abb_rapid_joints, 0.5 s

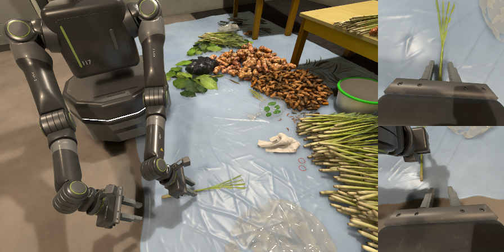R joints 50 0 39 42 -74 104, 671 -15 95, 11 62 -78, 99 -17 0, 35. L joints 45 -9 37 -35 -85 -78, 625 187 27, 10 54 -84, 99 -16 1, 34. Torso joints 12. Camera 989 112 708, -71 18 -68, 33 94 -9
T_ROB_R: MoveAbsJ [49.6,-0.5,38.6,42.3,-73.9,103.8], vmax, fine, tool0;
T_ROB_R: g_MoveTo 34.5;
T_ROB_L: MoveAbsJ [44.6,-8.5,37.0,-35.4,-84.6,-78.5], vmax, fine, tool0;
T_ROB_L: g_MoveTo 33.7;
Set_torso [12.0];

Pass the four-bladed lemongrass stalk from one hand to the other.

T_ROB_L: MoveAbsJ [38.0,-0.2,62.2,-2.7,-95.9,-84.2], vmax, fine, tool0;
